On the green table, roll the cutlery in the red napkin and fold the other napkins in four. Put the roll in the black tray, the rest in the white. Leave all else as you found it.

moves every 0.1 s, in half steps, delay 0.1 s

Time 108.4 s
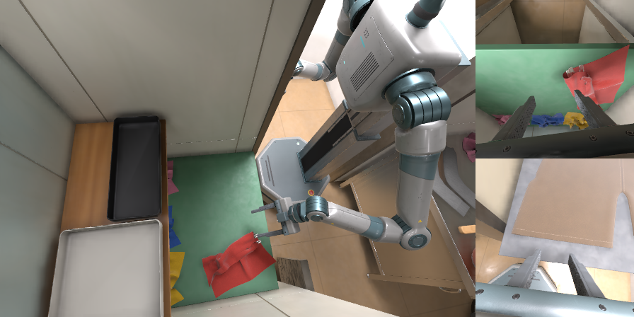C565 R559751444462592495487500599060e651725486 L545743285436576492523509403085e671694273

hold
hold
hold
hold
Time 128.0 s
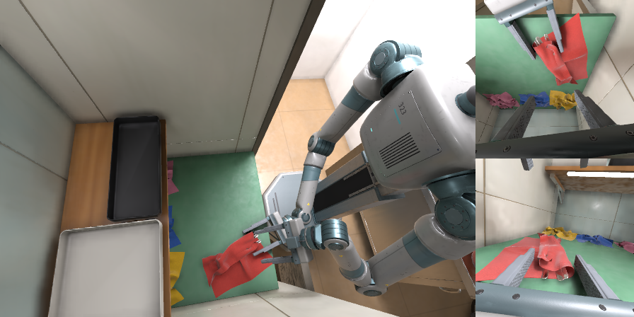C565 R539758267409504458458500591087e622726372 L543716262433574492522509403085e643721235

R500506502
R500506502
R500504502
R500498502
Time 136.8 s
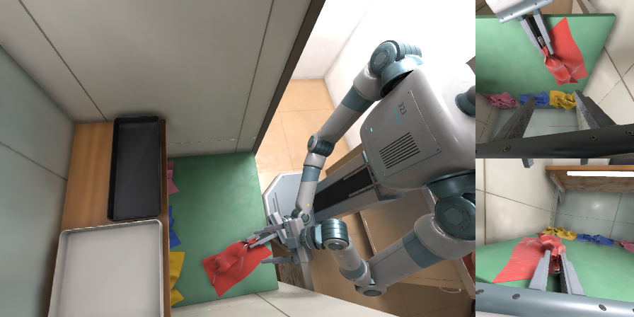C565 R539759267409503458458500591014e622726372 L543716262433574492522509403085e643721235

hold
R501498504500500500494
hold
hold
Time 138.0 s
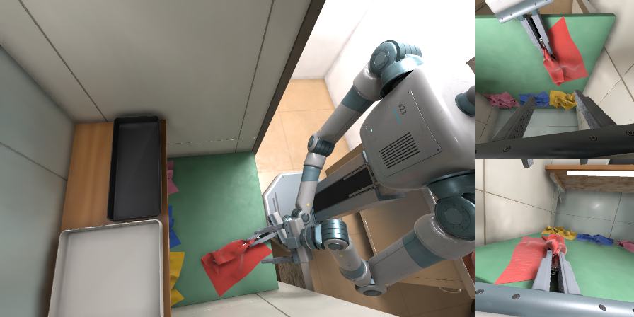C565 R539759267409504458458500591013e622726372 L543716262433574492522509403085e643721235

R503490522502500498500
R503490526
R501490533
R500492539
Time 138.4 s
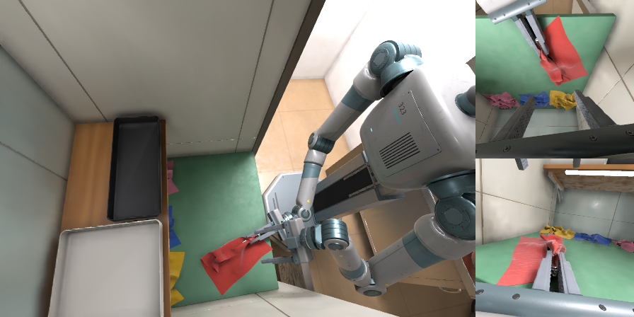C565 R539758271410505458458500591013e624727376 L543716262433574492522509403085e643721235

R497494544
R497494546
R498496547
R498496549
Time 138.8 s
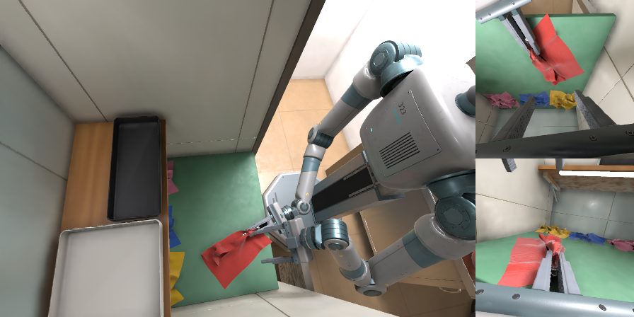C565 R539757278410505458458500591013e624728383 L543716262433574492522509403085e643721235

R498496549500500500500
R496496550
R496494548
R496496548
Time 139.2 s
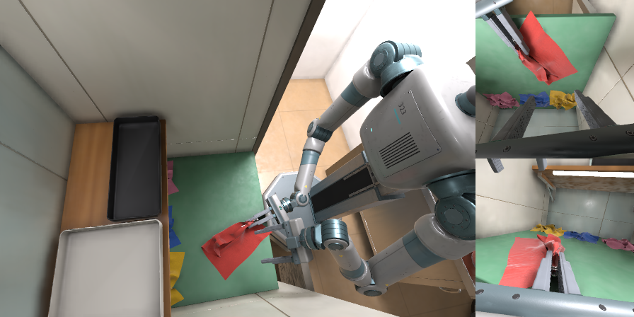C565 R538757287410506458457500591013e625729392 L543716262433574492522509403085e643721235

R498494547
R498496549
R496494550
R496496550500500500500
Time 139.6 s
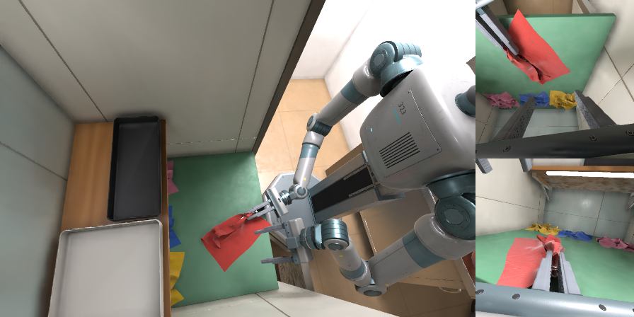C565 R537757296410506458457500590013e626729400 L543716262433574492522509403085e643721235

R498496547
R498496547
R498496547
R497496546
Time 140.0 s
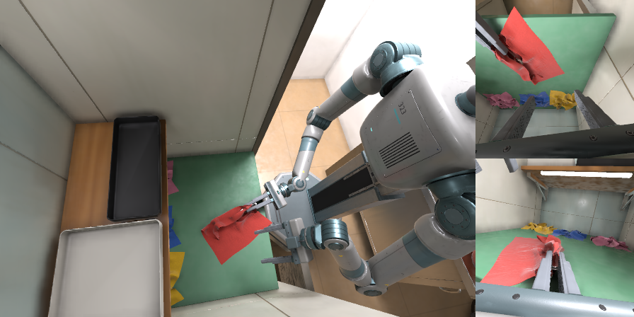C565 R537756304410507457457500590013e627728408 L543716262433574492522509403085e643721235

R498496531
R499496516
hold
hold
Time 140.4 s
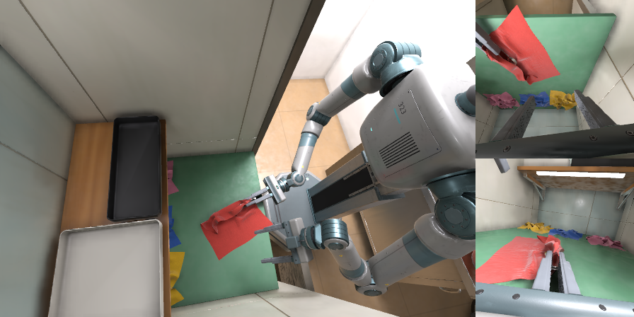C565 R536756309410506457457500590013e627727413 L543716262433574492522509403085e643721235

hold
R502498502500500500500
hold
hold
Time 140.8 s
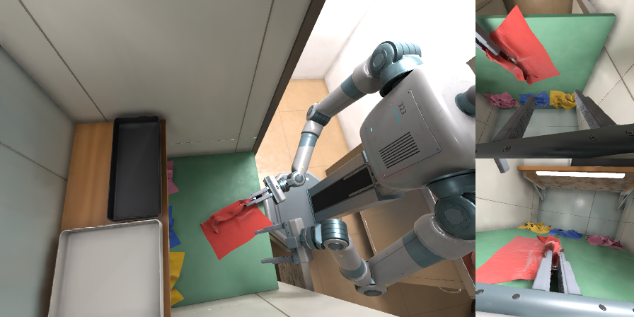C565 R536756309410507457457500590013e627727413 L543716262433574492522509403085e643721235

hold
hold
hold
hold
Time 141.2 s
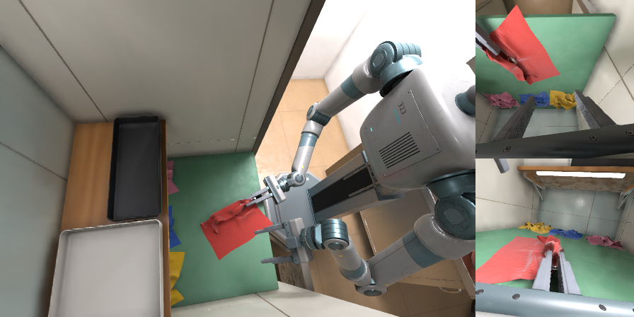C565 R536756309410507457457500590013e627727413 L543716262433574492522509403085e643721235

hold
hold
hold
hold
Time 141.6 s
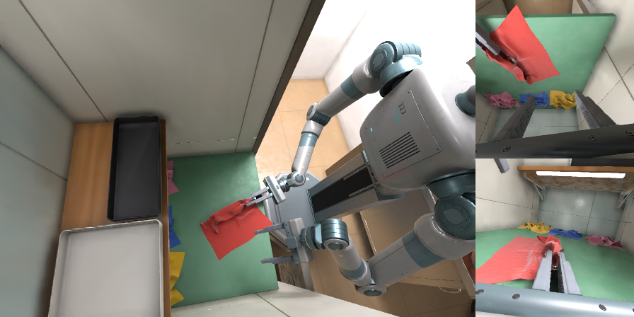C565 R536756309410507457457500590013e627727414 L543716262433574492522509403085e643721235

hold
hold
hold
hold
